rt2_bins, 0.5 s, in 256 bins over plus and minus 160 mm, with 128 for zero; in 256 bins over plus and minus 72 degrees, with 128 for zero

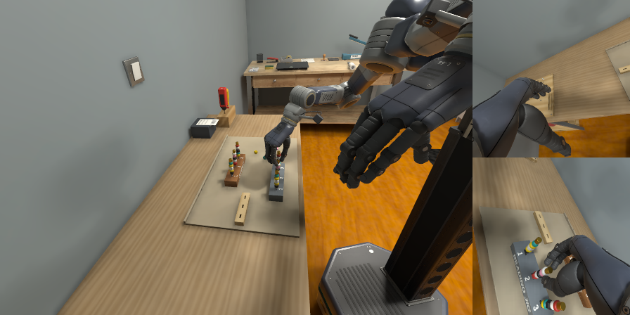R 445 -213 921, -1 -1 -100, 93 37 -1, 17, tips 14 31 124, 24 63 125, 6 62 125, -10 40 66, -22 39 60. L 443 229 1207, 0 0 -100, -100 0 0, 96, tips 15 12 123, 21 -106 124, 4 -106 125, -13 -107 122, -28 -104 102. Base. Camera 669 457 1402, -9 -83 -55, -98 15 -8

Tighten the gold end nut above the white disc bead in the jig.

0 129 127 128 128 128 228 210 128 128 128 128 128 128 128 128 128 128 128 128 128 128 128 128 128 128 128 128 128 0 128 128 128 128 128 128 128 128 128 128 128 128 128 128 128 128 128 128
